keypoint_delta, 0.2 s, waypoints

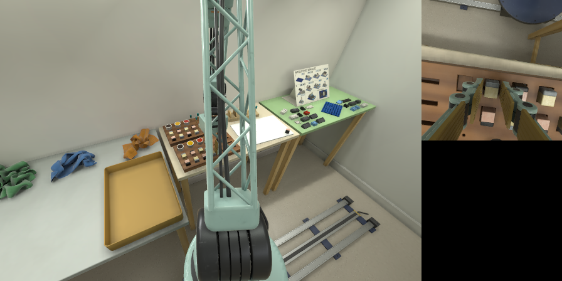R 13 683 668, 0 100 0, -90 0 -44, 33. Base. Camera 738, 0 67 74, 100 0 0

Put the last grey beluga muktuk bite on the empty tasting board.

R508464505508500505493501498 B500500500
